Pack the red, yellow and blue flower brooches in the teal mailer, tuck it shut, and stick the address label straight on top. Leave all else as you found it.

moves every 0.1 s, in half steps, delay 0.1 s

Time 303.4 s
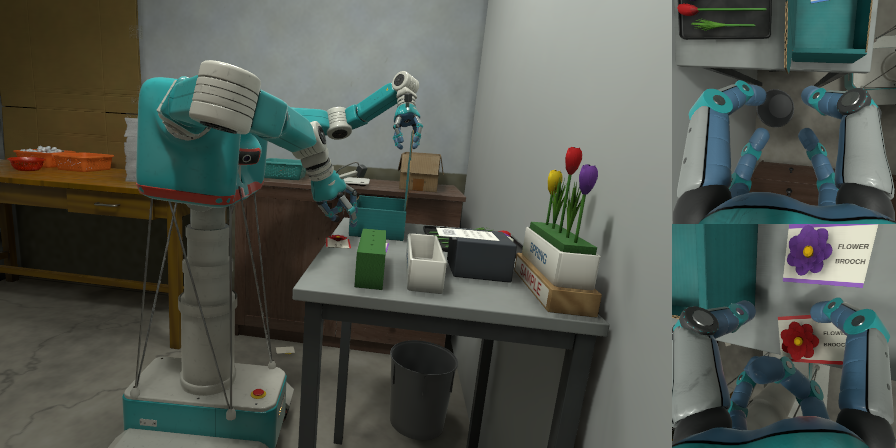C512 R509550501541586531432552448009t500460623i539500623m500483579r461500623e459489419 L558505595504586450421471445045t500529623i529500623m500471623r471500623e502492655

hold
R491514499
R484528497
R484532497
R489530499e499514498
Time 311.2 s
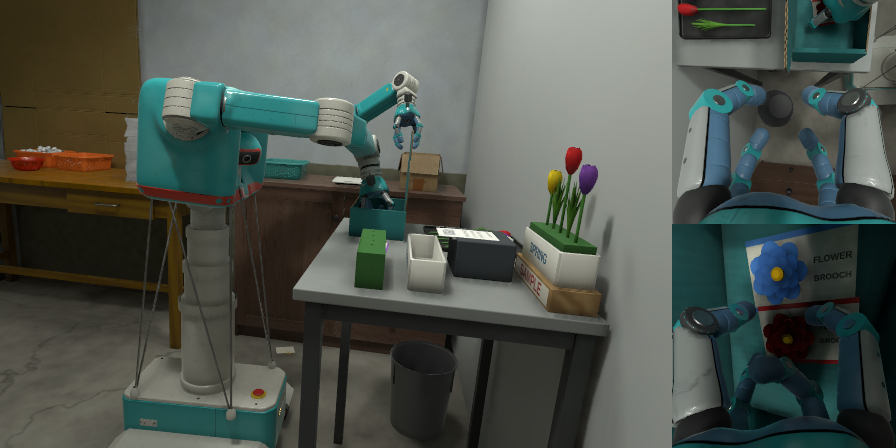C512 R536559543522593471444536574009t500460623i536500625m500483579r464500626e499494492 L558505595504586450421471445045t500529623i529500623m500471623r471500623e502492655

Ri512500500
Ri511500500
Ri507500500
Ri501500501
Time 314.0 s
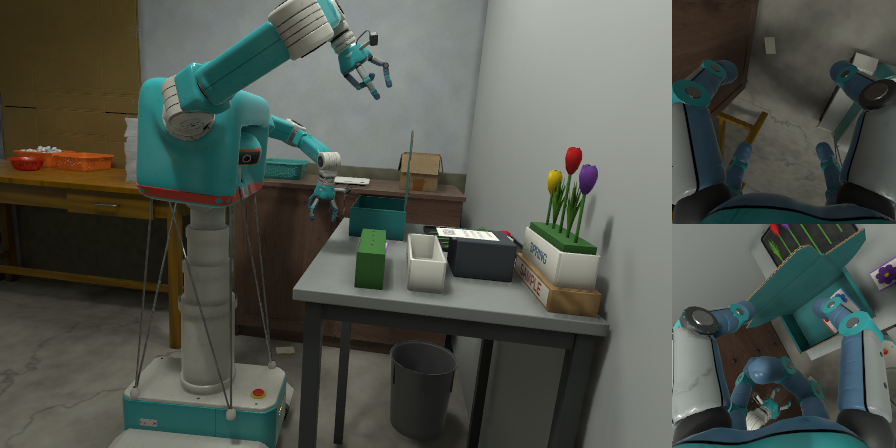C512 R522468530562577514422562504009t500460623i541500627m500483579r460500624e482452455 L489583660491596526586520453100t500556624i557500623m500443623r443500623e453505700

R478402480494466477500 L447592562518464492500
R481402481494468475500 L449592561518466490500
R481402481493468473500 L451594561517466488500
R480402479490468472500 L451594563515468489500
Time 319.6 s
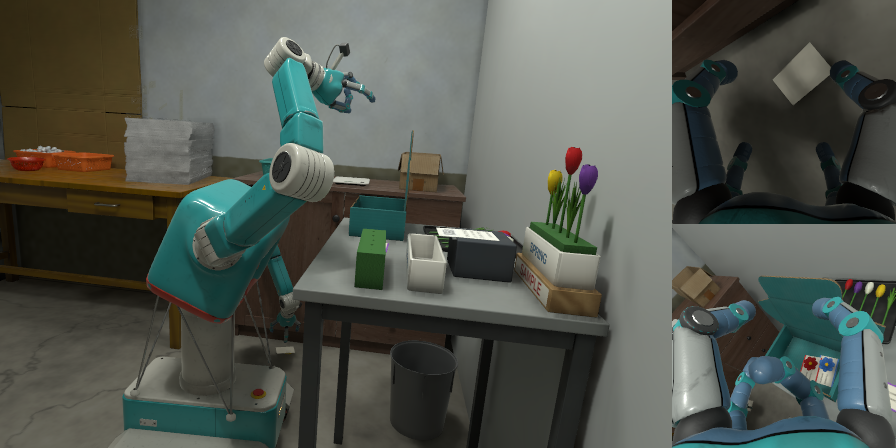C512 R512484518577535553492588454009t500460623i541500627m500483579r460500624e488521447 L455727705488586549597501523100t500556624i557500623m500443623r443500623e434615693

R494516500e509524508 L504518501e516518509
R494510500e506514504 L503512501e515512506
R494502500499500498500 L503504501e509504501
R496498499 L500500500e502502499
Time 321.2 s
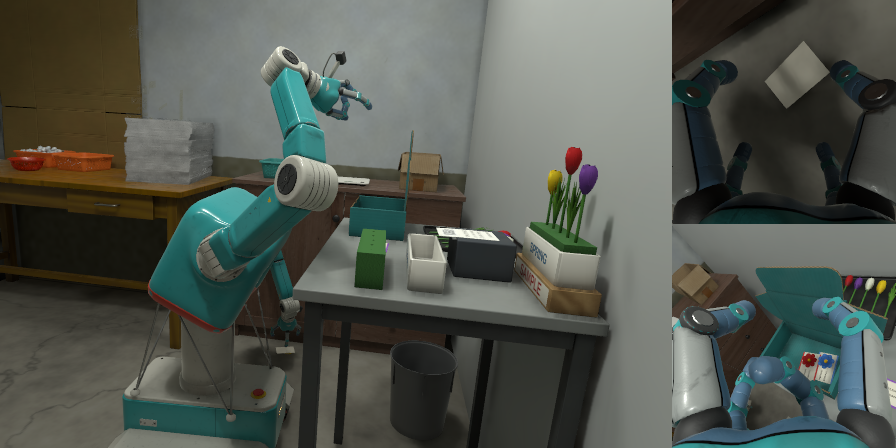C512 R511486518578534553493588453009t500460623i541500627m500483579r460500624e490524449 L456730705488586549597501523104t500558624i554500623m500441623r445500623e437618694

Li488500500r514500500
Lr515500499
Lr515500499
Lr514500498
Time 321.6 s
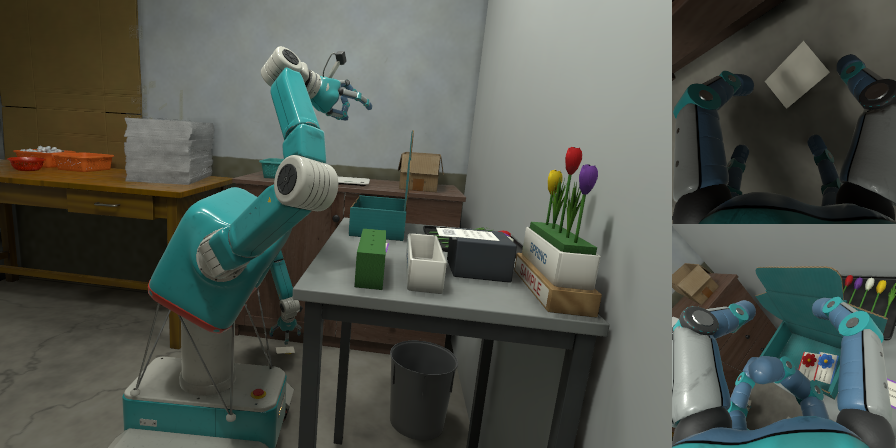C512 R511486518578534553493588453009t500460623i541500627m500483579r460500624e490524449 L456730705488586549597501523111t500562624i541500623m500438623r462500624e437618694

Lr514500497
Lt500501500r514500496
Lr514500495
Lr513500494
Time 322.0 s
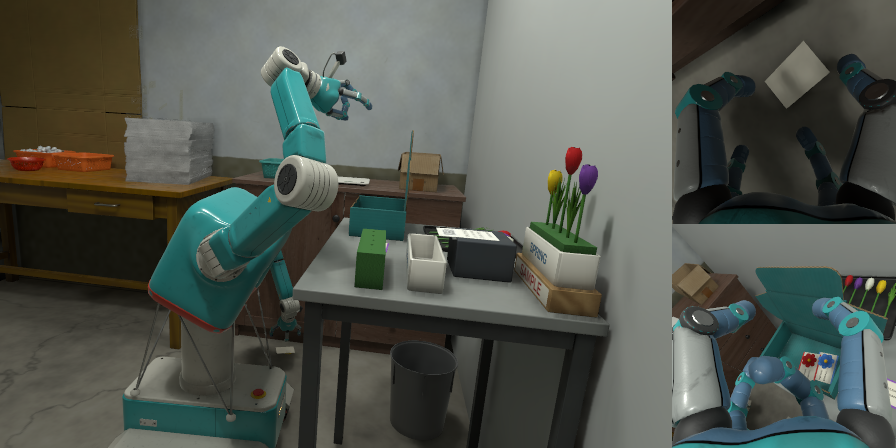C512 R511486518578534553493588453009t500460623i541500627m500483579r460500624e490524449 L456730705488586549597501523112t500563624i540500623m500438623r478500620e437618694

Lr513500494
L501500502r512500493
L499514509499500498500r511500492
L499530517r511500492
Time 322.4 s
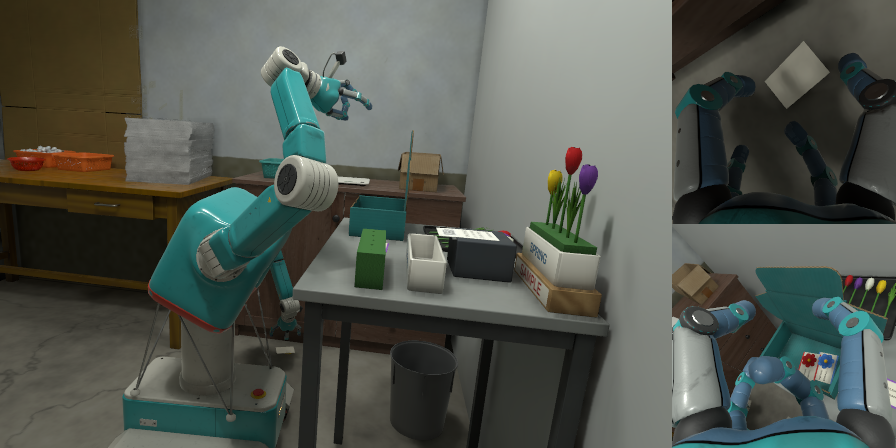C512 R511486518578534553493588453009t500460623i541500627m500483579r460500624e490524449 L456730705488587549597500523112t500564624i540500623m500438623r493500613e437619694

L499542523r510500491
L501548527r510500491
L499548528r509500490
L499544528r508500490
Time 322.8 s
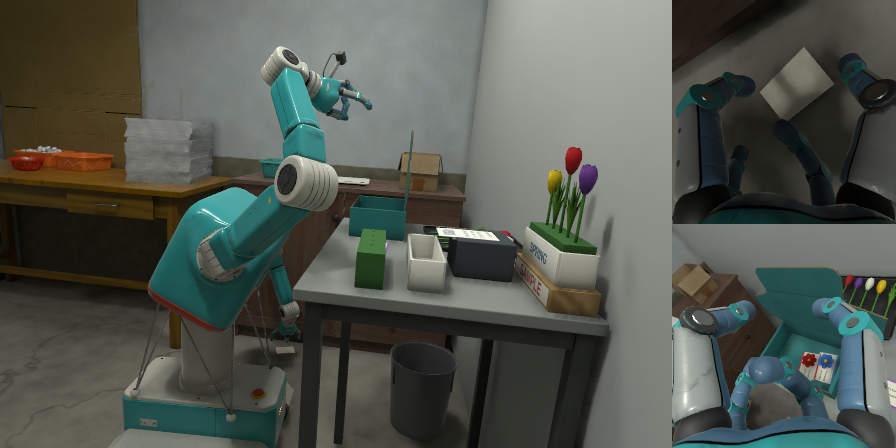C512 R511486518578534553493588453009t500460623i541500627m500483579r460500624e490524449 L456740711489587548597500523112t500564624i540500623m500438623r505500603e438627688

L499538522r507500490
L501528516r507500489
L501512508r506500489
L499502503r505500489
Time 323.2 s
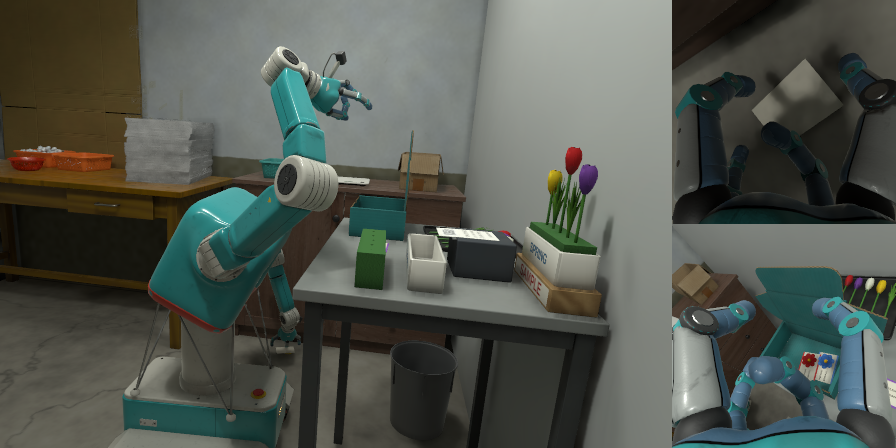C512 R511486518578534553493588453009t500460623i541500627m500483579r460500624e490524449 L455748715489587548597500523112t500564624i540500623m500438623r514500591e441633683

L498498501r503500491
Lr501500493
hold
Lr500500498
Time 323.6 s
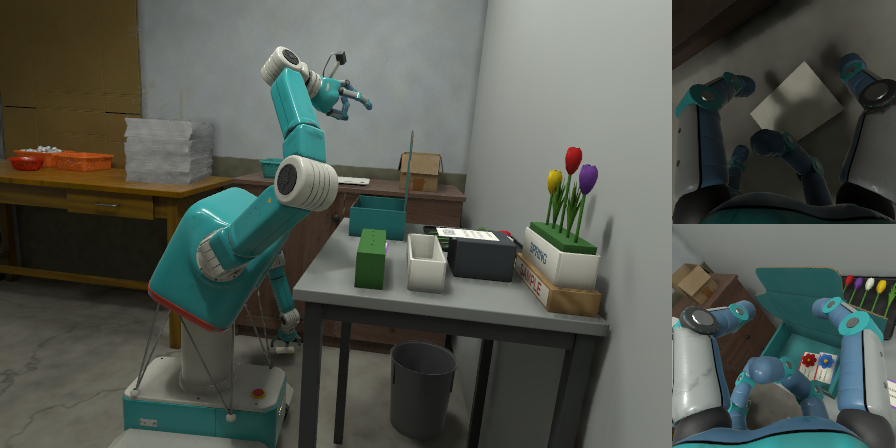C512 R511486518578534553493588453009t500460623i541500627m500483579r460500624e490524449 L455748715489587548597500523112t500564624i540500623m500438623r517500580e441633683

L500504500
L500514500
L500520500499498498500
L501520502
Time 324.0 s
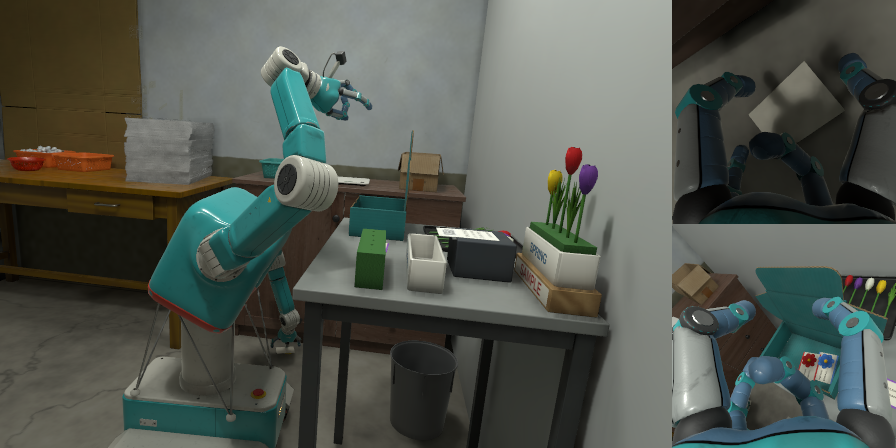C512 R511486518578534553493588453009t500460623i541500627m500483579r460500624e490524449 L455751715489587548597500523112t500564624i540500623m500438623r517500579e442636681

L500520500
L500520500
L500514500
hold
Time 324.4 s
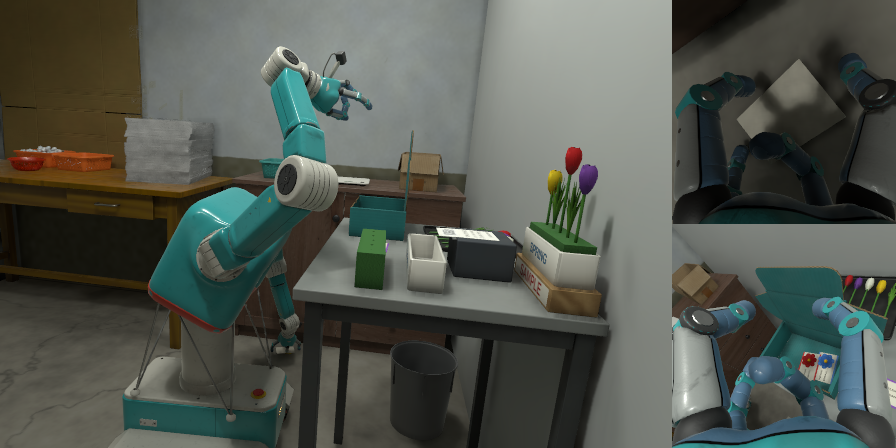C512 R511486518578534553493588453009t500460623i541500627m500483579r460500624e490524449 L455756715489587548597500524112t500564624i540500623m500438623r517500579e445640675

hold
hold
Lt500477501m500514502
Lm500515502
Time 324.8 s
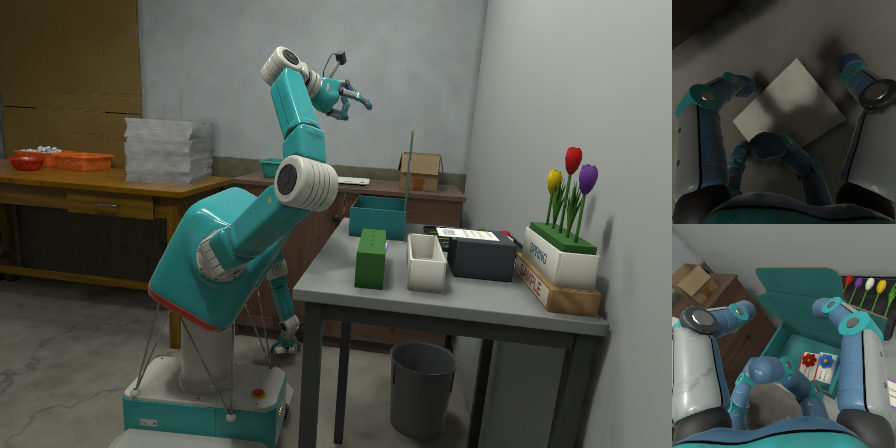C512 R511486518578534553493588453009t500460623i541500627m500483579r460500624e490524449 L455756715489587548597499524106t500559624i540500623m500440624r517500579e445640675

Lt500479500m500515502
Lt500489498m500515500
Lt500491498m500515500
Lt500488496
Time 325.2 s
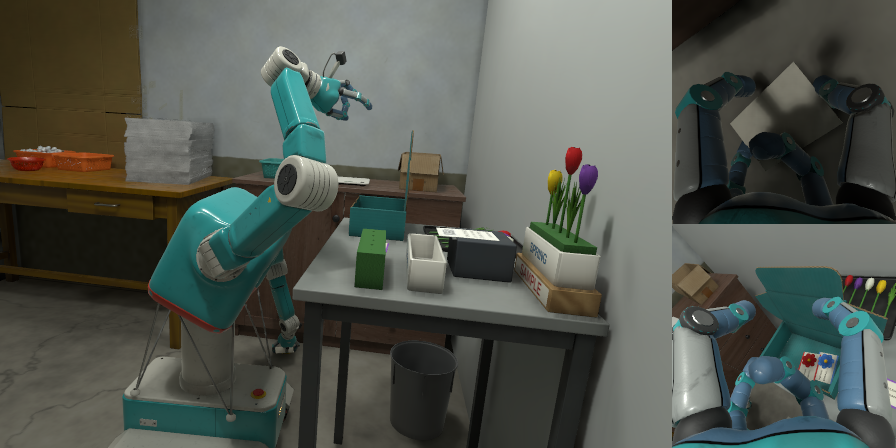C512 R511486518578534553493588453009t500460623i541500627m500483579r460500624e490524449 L455756715488587548597500524072t500539624i540500623m500453625r517500579e445640675

Lt500488495
Lt500487495m500510500
hold
Lt500492499
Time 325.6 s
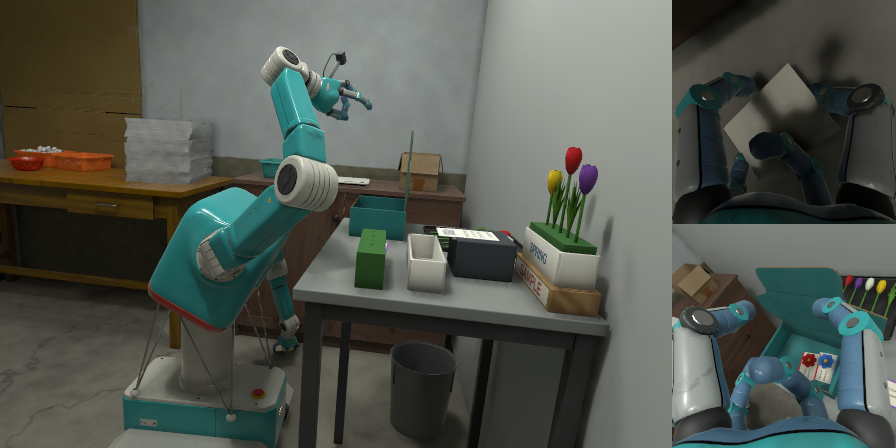C512 R511486518578534553493588453009t500460623i541500627m500483579r460500624e490524449 L455756715488587548597500524067t500534621i540500623m500454625r517500579e445640675

Lt500494501r501500500
L499498498t500496503
hold
L500496500
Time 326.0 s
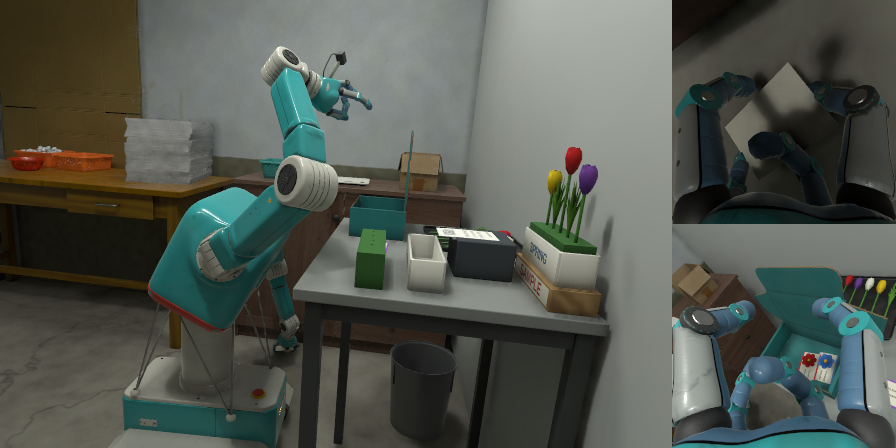C512 R511486518578534553493588453009t500460623i541500627m500483579r460500624e490524449 L455756715488587548597500524068t500536625i540500623m500454625r518500579e445640675

L500480500
L498462501
L497450499
L498444494
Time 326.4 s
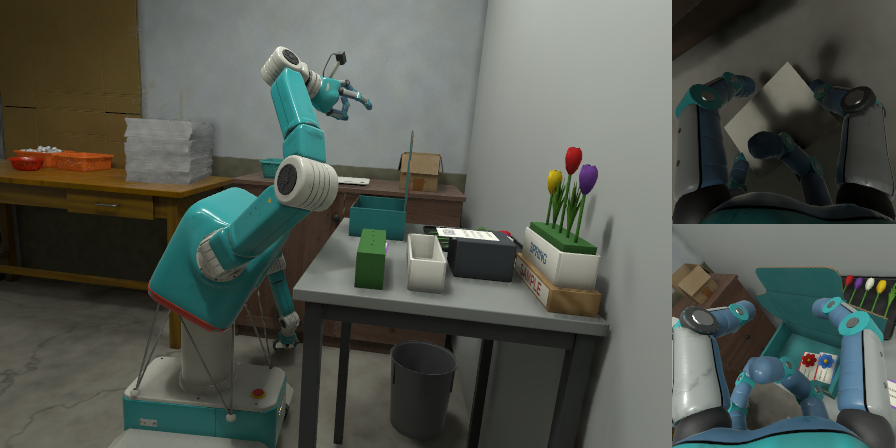C512 R511486518578534553493588453009t500460623i541500627m500483579r460500624e490524449 L455749715489587548597499524068t500536625i540500623m500455625r518500579e441634683

L501434485e487442549
L506424475
L506416468
L507412464
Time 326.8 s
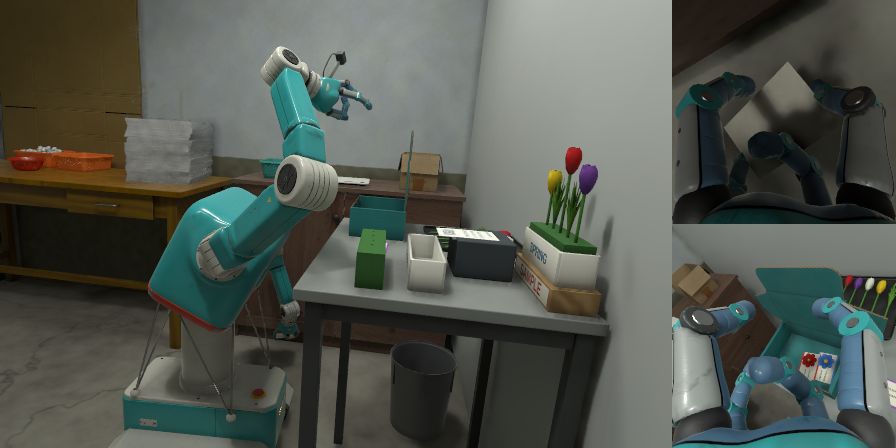C512 R511486518578534553493588453009t500460623i541500627m500483579r460500624e490524449 L456733710489587549597499524068t500536625i540500623m500455625r518500579e438619693

L509412463
L509414465
L507430470
L505450477
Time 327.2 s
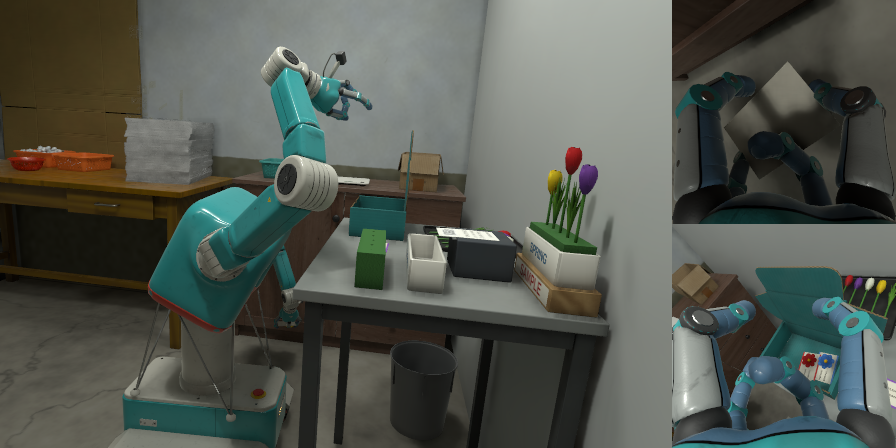C512 R511486518578534553493588453009t500460623i541500627m500483579r460500624e490524449 L458716703489587548597499523068t500536625i540500623m500455625r518500579e437606700

L503472489
L501490497
hold
hold
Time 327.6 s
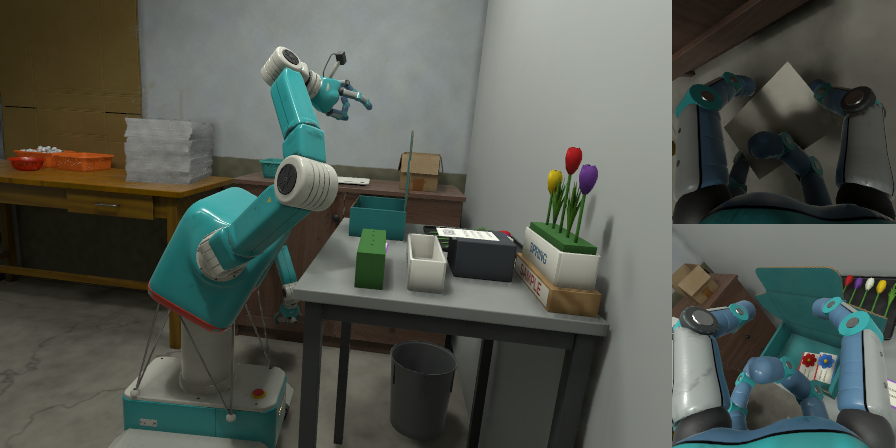C512 R511486518578534553493588453009t500460623i541500627m500483579r460500624e490524449 L459712701489587548597499523068t500536625i540500623m500455625r518500579e438604701

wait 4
L500498500
hold
hold
R498496501 L500496500
R496490501e497494499 L502492499e499496498
R494480500e493484498 L503482501e493492498
R492472501501500497500e491478497 L503474501e486486496
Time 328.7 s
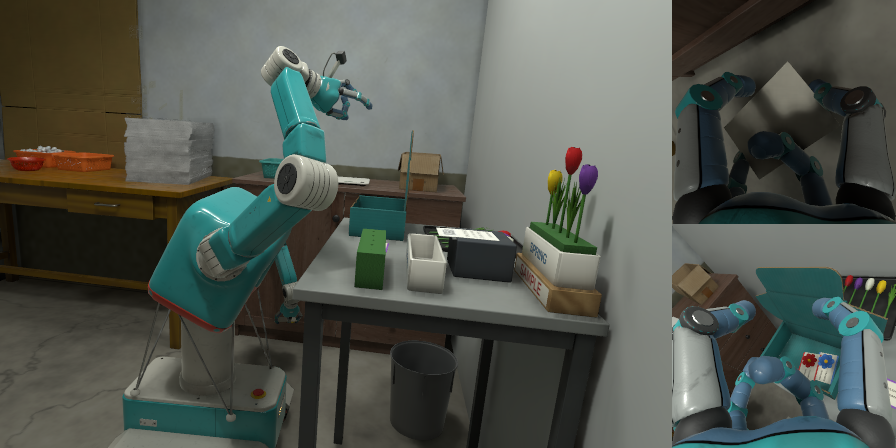C512 R511485518578534553493588453009t500460623i541500627m500483579r460500624e489522449 L459711701489587548597499523068t500536625i540500623m500455625r518500579e437602700

R496468499e490472495 L502468499e484480497
R496460499e486464496 L502462499e484474495
R496454499e484460497 L500456500e482468497
R496448501e484456501 L500450500501500497500e483462499
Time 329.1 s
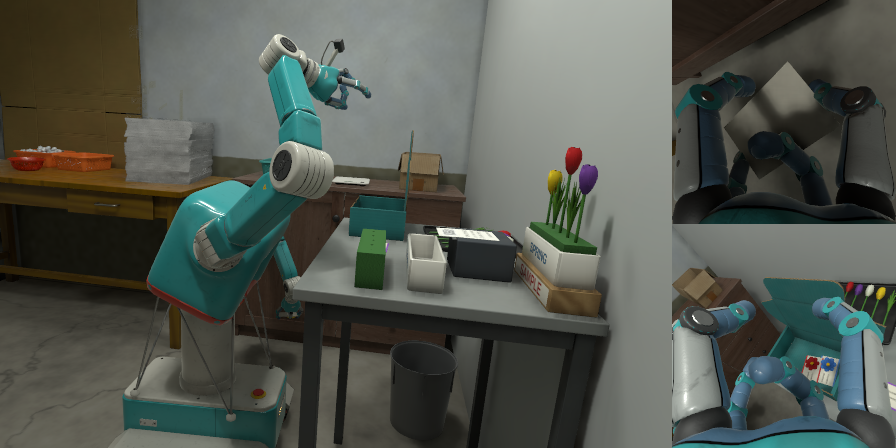C512 R510477518578533553494588454009t500460623i541500627m500483579r460500624e486514448 L460704701489587548597499523068t500536625i540500623m500455625r518500579e434596700

R498448501e486456503 L502448499e485460501
R497452499e487458500 L500452500e487462500
R497458499e488462496 L498458501e487466498
R498458501e486462496 L500458500e488468496
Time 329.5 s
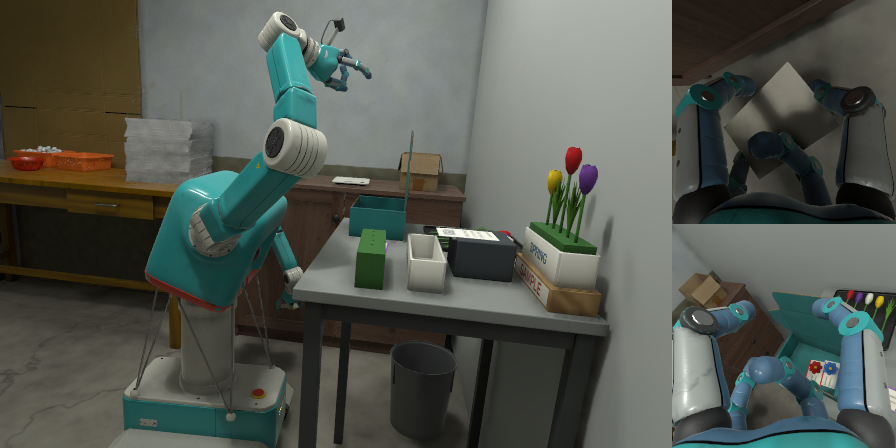C512 R509467518578533553494588454009t500460623i541500627m500483579r460500624e483505448 L460694701490587549597498523068t500536625i540500623m500455625r518500579e431588700

R498458501499500498500e486462496 L500458500e489466497
R500456500e489462497 L499456498e489466497
R499454498e489460499 L499454498e489464497
R498458501e489460497 L500458500e491466497
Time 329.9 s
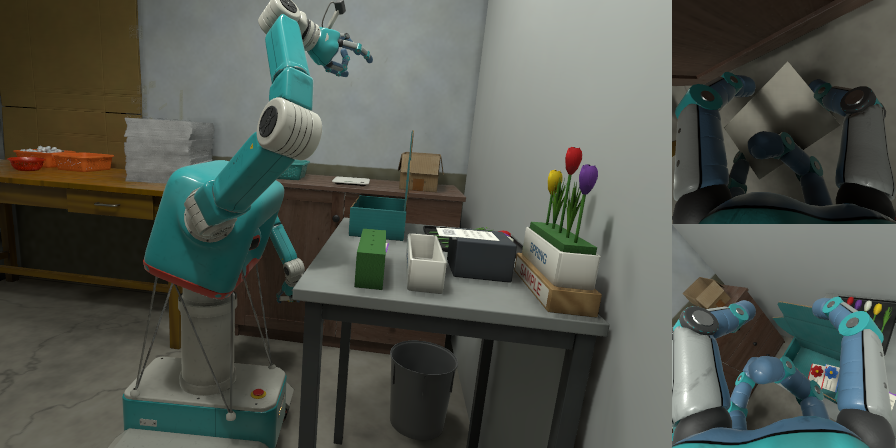C512 R509458518578533553494588454009t500460623i541500627m500483579r460500624e480496448 L460684701490587549597498523068t500536625i540500623m500455625r518500579e428580699

R498458501e487460498 L498458501e491466497
R500458500e489460497 L500458500e491466499
R497458499e489460497 L500458500e491466497
R498456501e489460497 L498456501e491464497
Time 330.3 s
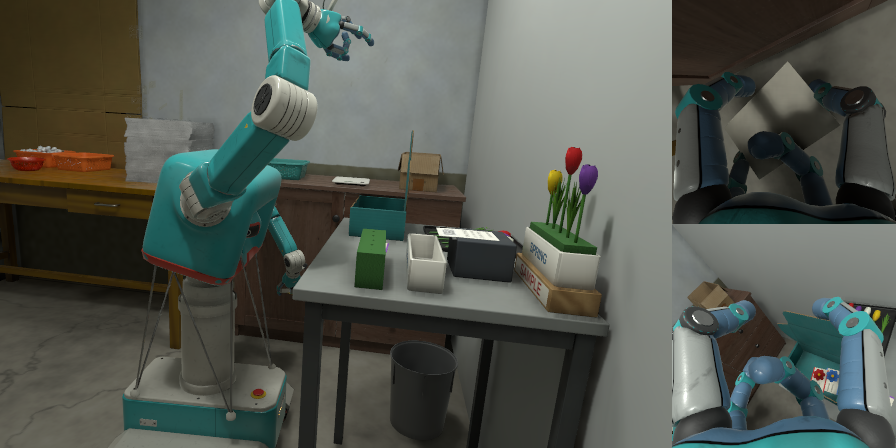C512 R509449518578533553494588454009t500460623i541500627m500483579r460500624e477487447 L460676701490587549597498523068t500536625i540500623m500455625r518500579e426572699

R498456501e489460499 L498456501e491464497
R500456500e489460499 L498454501e491464499
R500458500e489460499 L500456500e493464498
R500458500e491460499 L500458500e495466497
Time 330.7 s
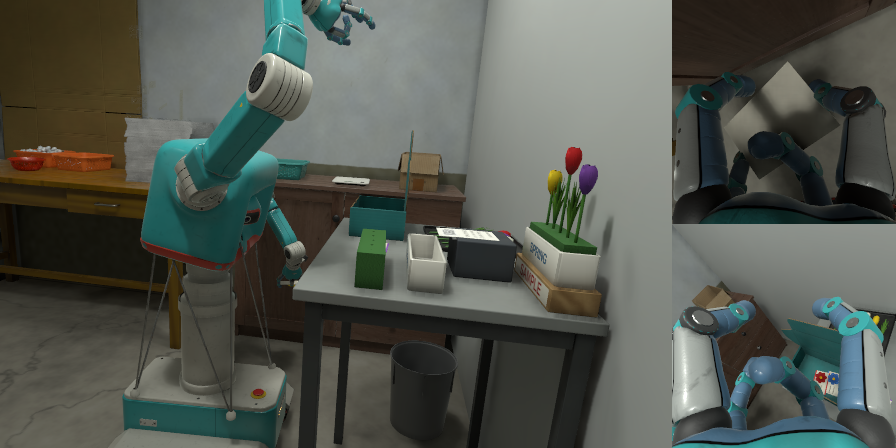C512 R510439518578533553494588454009t500460623i541500627m500483579r460500624e475478447 L460666701490587549597498524068t500536625i540500623m500455625r518500579e424564699

R500456500e492460501 L499458498e493466498
R500458500e492462501 L500458500e493466498
R499462498e491462499 L500460500e493466498
R499464498e493464498 L498462501e495468497
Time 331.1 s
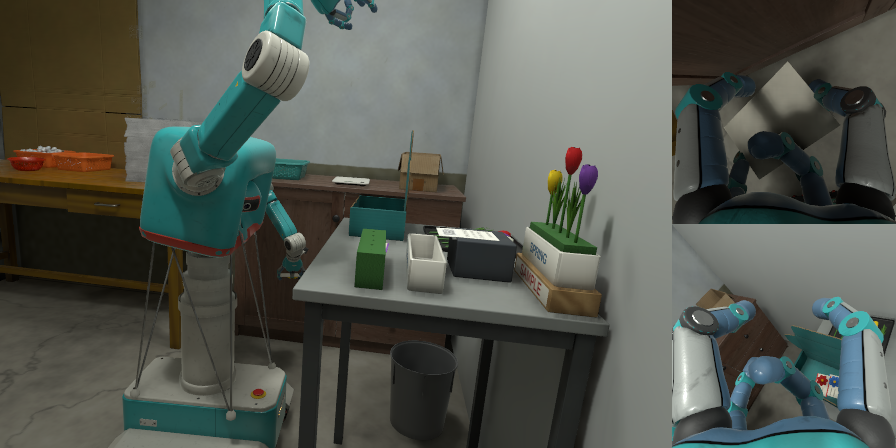C512 R510431518578533553494588454009t500460623i541500627m500483579r460500624e473470447 L460658701490587549597498523068t500536625i540500623m500455625r518500579e423556698

R499460498e494462500 L498460501e495466497
R500456500500500500500e492458501 L498456501e493464498
R500458500e492458501 L497458499e493464498
R500460500e494462500 L497460499501500502500e495466497
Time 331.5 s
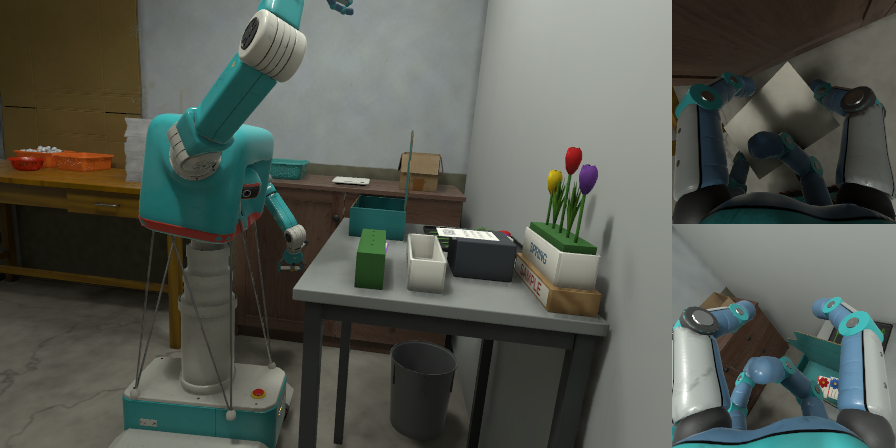C512 R510422518578533553494588454009t500460623i541500627m500483579r460500624e472461447 L460649701490587549597498523068t500536625i540500623m500455625r518500579e422548698

R500460500e494462500 L500458500e495466497
R500462500501500502500e493462498 L500460500e495466497
R500460500e494460500 L498460501e495464497
R500456500e494460500 L498456501e496462499
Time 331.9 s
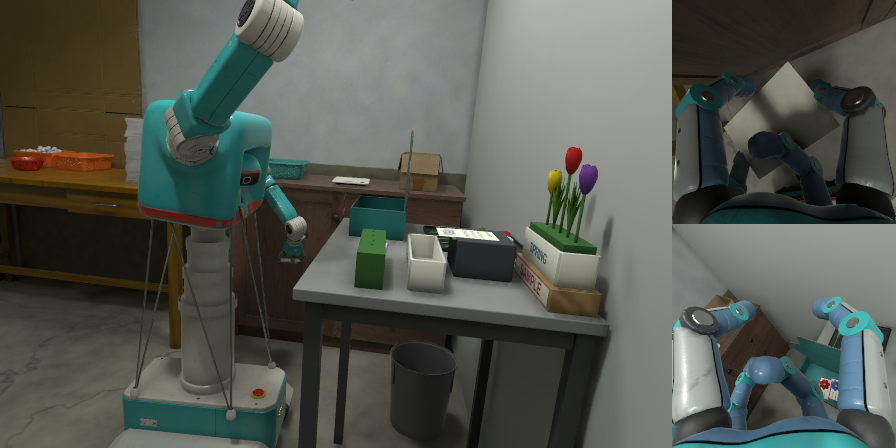C512 R510414518578534553493588454009t500460623i541500627m500483579r460500624e470453447 L459641701489587549597499524068t500536625i540500623m500455625r518500579e421541697

R500458500e496462499 L498458501e496462499
R500462500e496462499 L498460501e495466497
R500466500e496466495 L498466501e494470496
R500474500e496470493 L498472501e496476493
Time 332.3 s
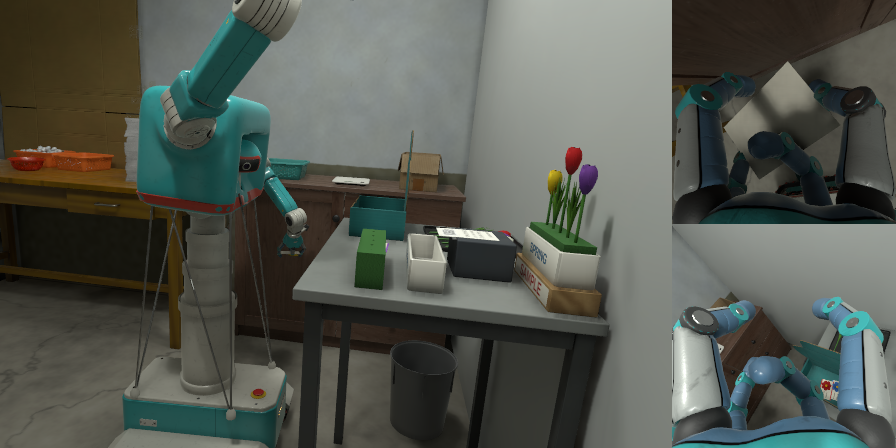C512 R511406518578534553493589454009t500460623i541500627m500483579r460500624e469445446 L459632701489587549597499524068t500536625i540500623m500455625r518500579e419533697

R499480498e498480494 L499480498e498484494
R499488498e500490500 L499488498e499492498
R502494499 L500494500e500498500
R500496500
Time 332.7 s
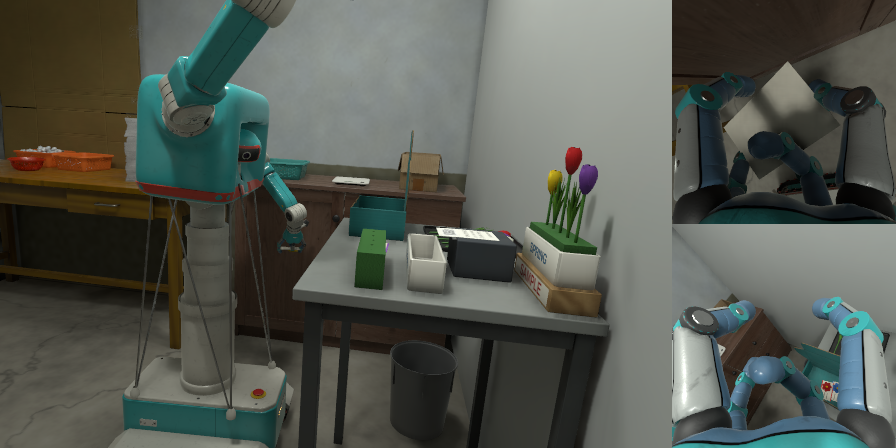C512 R511403518578534553493589454009t500460623i541500627m500483579r460500624e469442446 L459629701489587549597499524068t500536625i540500623m500455625r518500579e419531696

hold
hold
R501504497496498501500t500506501i488500497m500519530r505500500 L505484484497506503500
R504514494492496503500t500511500m500546544 L514468466496512506500
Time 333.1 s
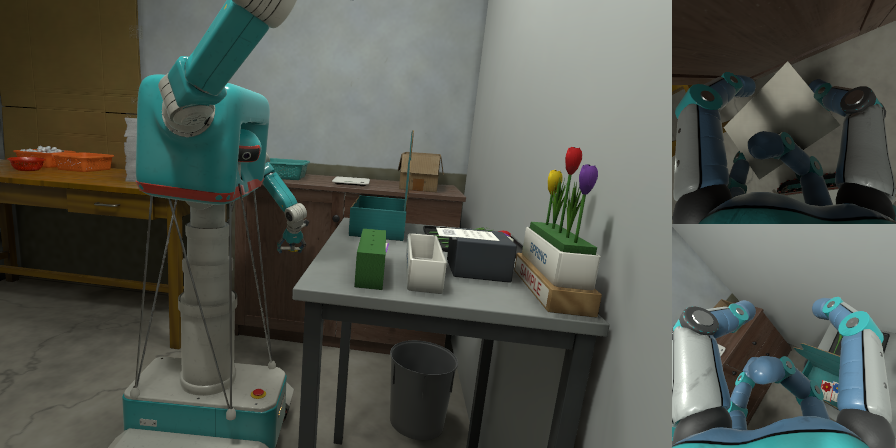C512 R511403518578534553493588454009t500460623i540500627m500483580r460500624e469442446 L459629701489587549597499523068t500536625i540500623m500455625r518500579e419530696

R507524489490492501500t500507500i491500497r506500500 L523452448494518506500
R509530489488490502500t500506499r506500499 L526442434490526508500
R512538485486490503500t500503500i499500499r506500499 L530430427489530510500
R516544484482488504500t500502500 L533422422487532513500
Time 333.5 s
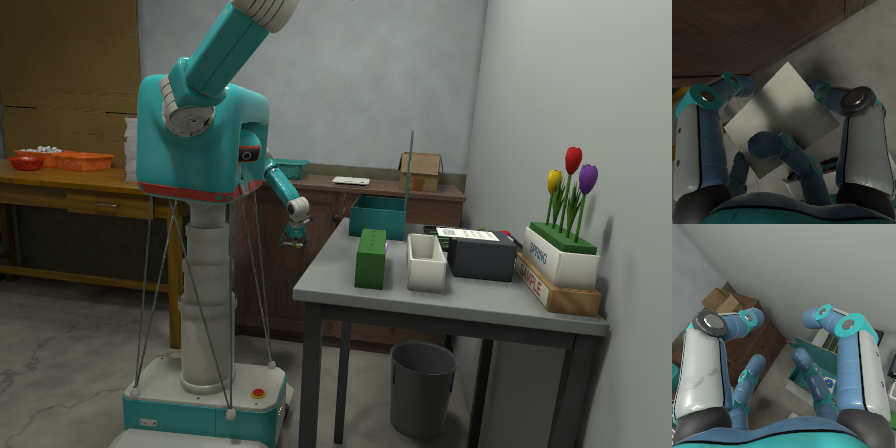C512 R513409516574539555495584446042t500469623i530500623m500525622r467500623e470446443 L464618688492589545600506506068t500536625i540500623m500455625r518500579e423526699

R520552483480484504500r503500500 L534420419487534513500
R521556480480482504500 L535420421489536510500
R520560478480482503500 L535418423489538510500
R518562479480482503500 L535416423487540511500
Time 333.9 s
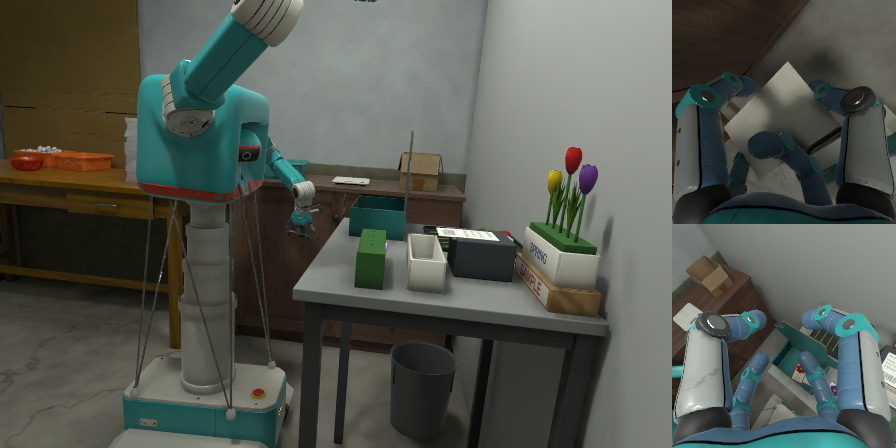C512 R518422512566549557500575434044t500471623i529500623m500528623r471500623e471454439 L472601670496592538597513479068t500536625i540500623m500455625r518500579e432522700

R521562480480480503500 L538418424487540511500
R521562480480480503500 L539418426489540510500
R521562480480482503500 L540420423489542510500
R519564481480482504500 L542420423489544510500e588484479
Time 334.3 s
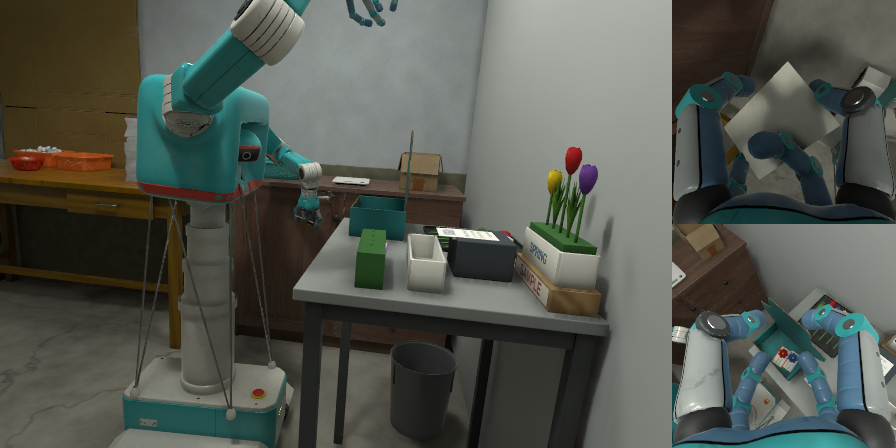C512 R522436508557559557510565424044t500471623i529500623m500528623r471500623e472461435 L481583653499595530584517449068t500536625i540500623m500455625r518500579e446522697

R519564481482480504500 L544420424489544510500e602460476
R520562478484480501500 L545420426490544508500e601446475
R520562478484480501500 L544422422489546506500e599442467
R519562481484480503500 L545424422489548506500e592440461
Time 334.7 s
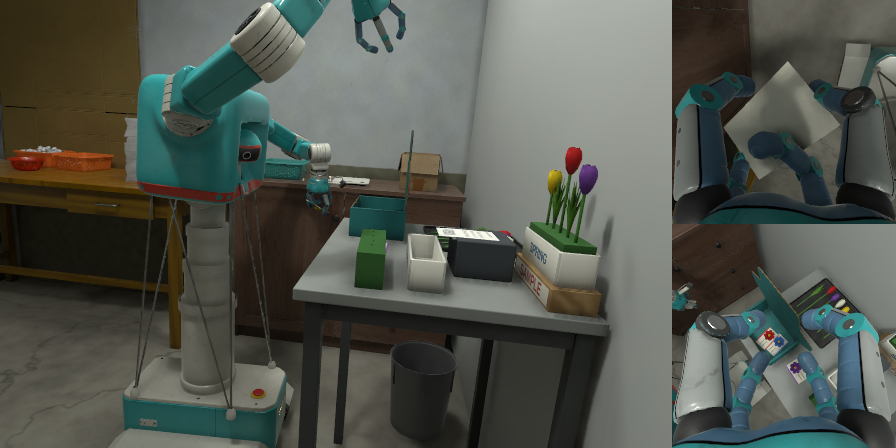C512 R527451503548567557520554419044t500471623i529500623m500528623r471500623e473469433 L491567636502597522561517422068t500536625i540500623m500455625r518500579e468512691

R519564481484480503500 L550426422489550506500e582446456
R518564479485482501500 L552428422489550506500e574450450
R516564480485482501500 L551430418489552506500e568462446
R516562480486482503500 L552434417489554504500e563456441
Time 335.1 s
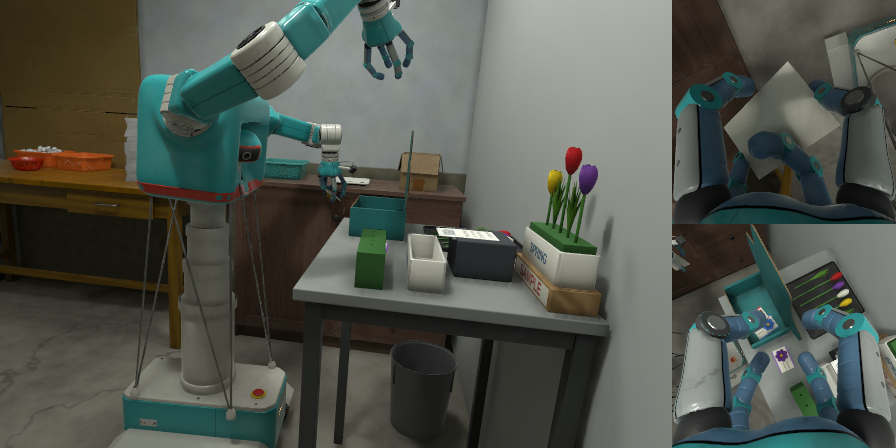C512 R531466499538574555532545417044t500471623i529500623m500528623r471500623e473475431 L502551618504599513526512404068t500536625i540500623m500455625r518500579e485501680

R518562479488480502500 L552440415490554501500e556458441
R518562477488480502500 L553442413489554499500
R516564478488482502500 L554448408489556499500
R516562480488482502500 L556456408491558497500
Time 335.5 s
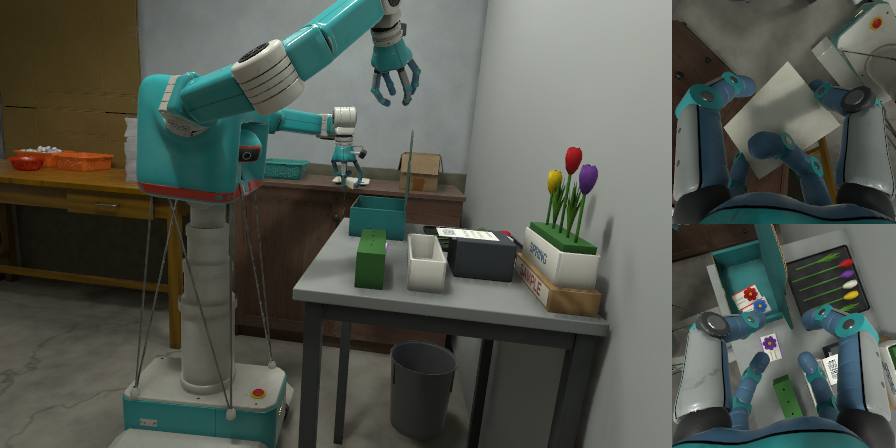C512 R535480494529580553543538418044t500471623i529500623m500528623r471500623e474482431 L513539599506600503484504401068t500536625i540500623m500455625r518500579e497494665

R516558480490482501500 L554466404490560495500
R515556480490484501500 L550476399490560495500
R511550482492486501500 L547486396491560492500
R509542484494486500500 L544492397491560492500
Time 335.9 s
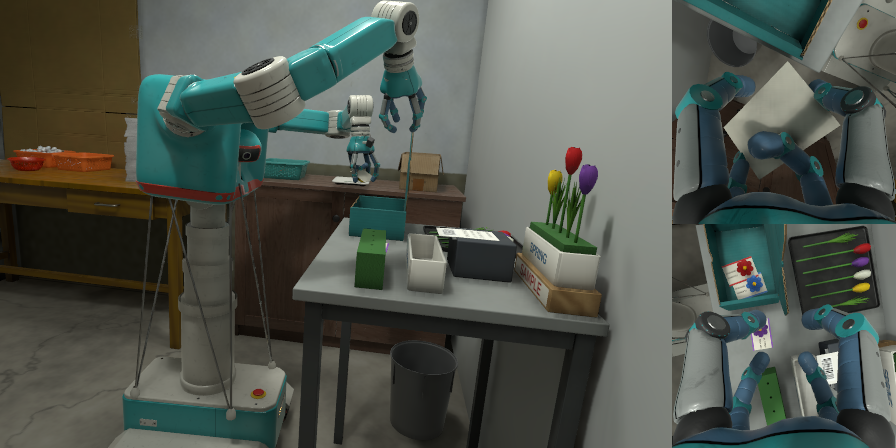C512 R539494490522584550553532422044t500471623i529500623m500528623r471500623e475487431 L525533577508599493443498418068t500536625i540500623m500455625r518500579e504493647

R508534487494488500500 L538490405491558491500
R508528491494492500500 L532486418492550490500
R504520494496494501500 L522484440493538492500
R503512495498496501500 L514488460496526495500
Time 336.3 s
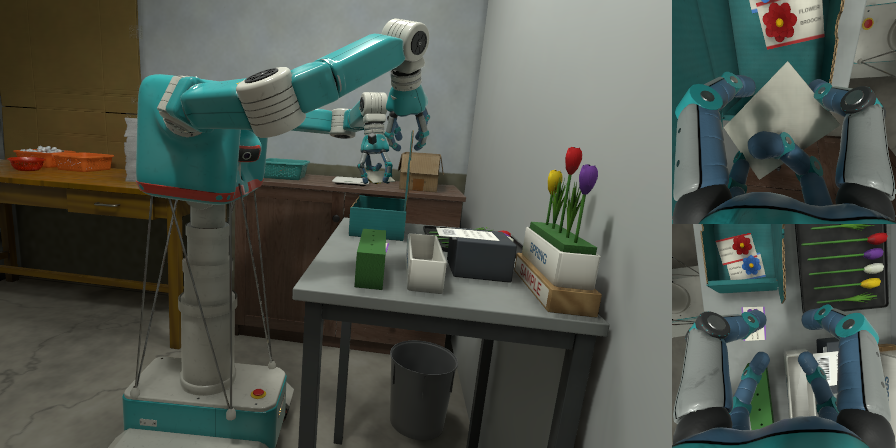C512 R542501487518586548560529425044t500471623i529500623m500528623r471500623e475489432 L534531557509598483415499447068t500536625i540500623m500455625r518500579e507492632

R501506497 L508492480497514497500
L500496494
L498496501
hold
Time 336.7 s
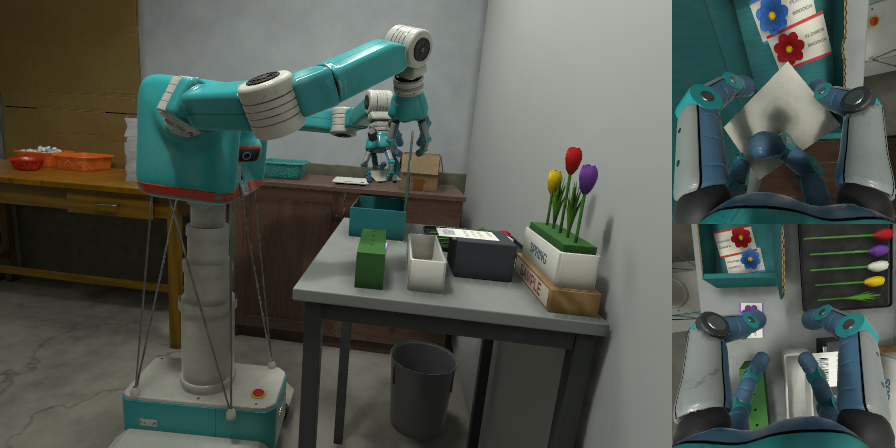C512 R542503486517586548560529426044t500471623i529500623m500528623r471500623e475490432 L535530553509598481411499455068t500536625i540500623m500455625r518500579e507491630

hold
hold
R496494501
L496496501
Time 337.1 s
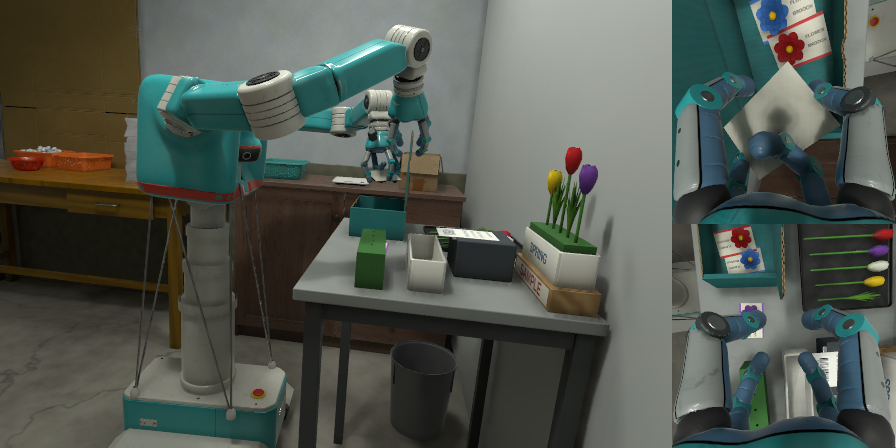C512 R542503486517586548560529426044t500471623i529500623m500528623r471500623e475490432 L535530553509598481411499455068t500536625i540500623m500455625r518500579e507491630

hold
hold
hold
L504516501
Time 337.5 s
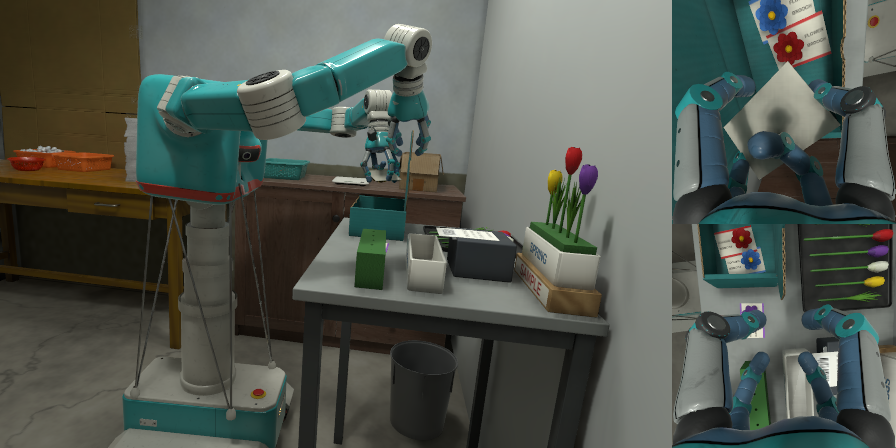C512 R542503486517586548560529426044t500471623i529500623m500528623r471500623e475490432 L535530553509598481411499455068t500536625i540500623m500455625r518500579e507491630

L511536501
L511552501
L508556499
L502560499
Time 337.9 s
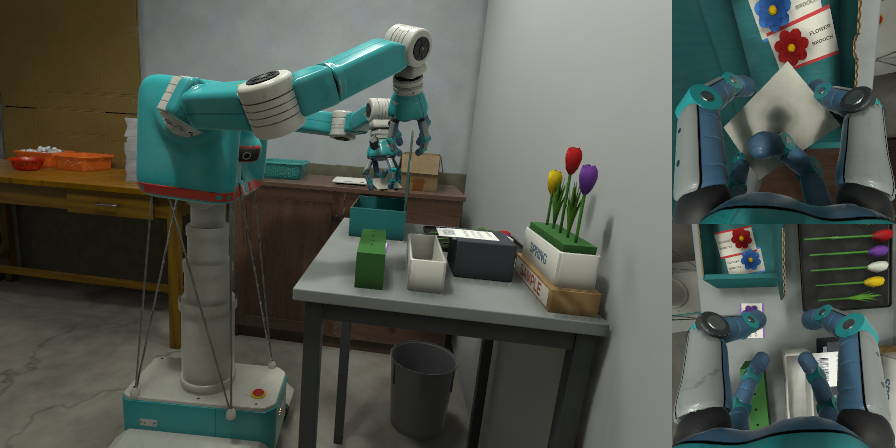C512 R542503486517586548560529426044t500471623i529500623m500528623r471500623e475490432 L537539553509598481411499455068t500536625i540500623m500455625r518500579e507497630

L498558501
L498550501
L497538499
L497532499
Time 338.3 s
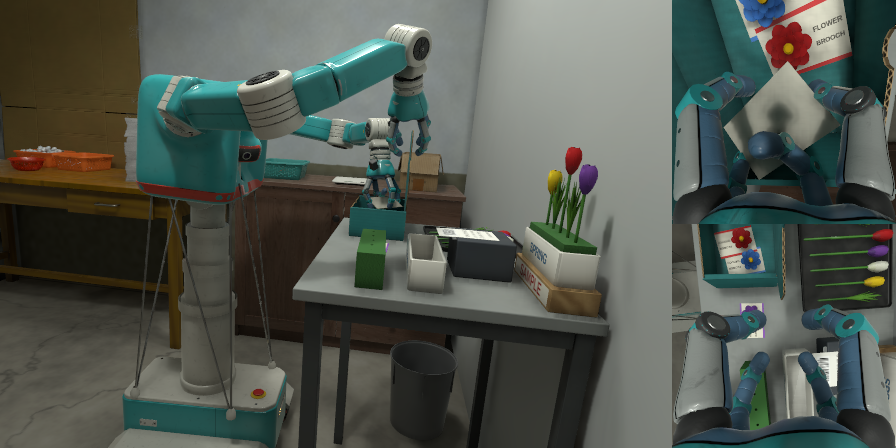C512 R542503486517586548560529426044t500471623i529500623m500528623r471500623e475490432 L538551553509598481411499455068t500536625i540500623m500455625r518500579e506503630

L498528501
L498524501
L498520501
L498510501
